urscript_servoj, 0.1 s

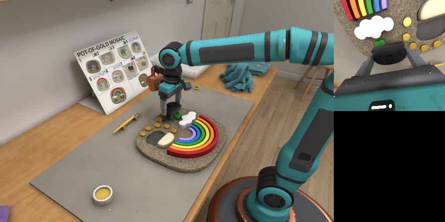R joints -27 -11 115 0 75 14, 488 214 93, 0 -1 -100, -22 98 -1, 87. Camera -124 783 645, 61 -55 -57, -65 -76 2
servoj([-0.4679, -0.1865, 2.0123, -0.0083, 1.3162, 0.2502])
rq_move(53)

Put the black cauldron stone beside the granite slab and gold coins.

servoj([-0.6056, -0.1703, 2.0009, 0.0000, 1.3099, 0.3548])
rq_move(76)
